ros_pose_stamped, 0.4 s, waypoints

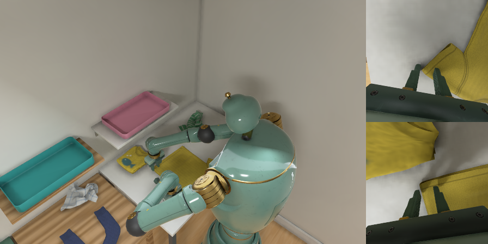R 542 77 808, 7 -5 -100, -8 -100 4, 29. L 316 177 798, 0 -7 -100, -8 -99 7, 29. Base. Camera -252 766 2106, 48 -56 -67, -75 -66 1
right_pose: {position: {x: 0.5416, y: 0.0772, z: 0.8083}, orientation: {x: 0.998, y: -0.040, z: 0.036, w: 0.024}}
right_gripper: {position: 0.0292}
left_pose: {position: {x: 0.3156, y: 0.1768, z: 0.7980}, orientation: {x: 0.999, y: -0.040, z: 0.000, w: 0.035}}
left_gripper: {position: 0.0293}
base: {forward: 0.0000, left: 0.0000, turn_left: 0.000}

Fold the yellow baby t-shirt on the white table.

right_pose: {position: {x: 0.5403, y: 0.0756, z: 0.8024}, orientation: {x: 0.998, y: -0.040, z: 0.036, w: 0.024}}
left_pose: {position: {x: 0.3158, y: 0.1764, z: 0.7923}, orientation: {x: 0.999, y: -0.040, z: 0.000, w: 0.035}}
base: {forward: 0.0001, left: 0.0000, turn_left: 0.000}
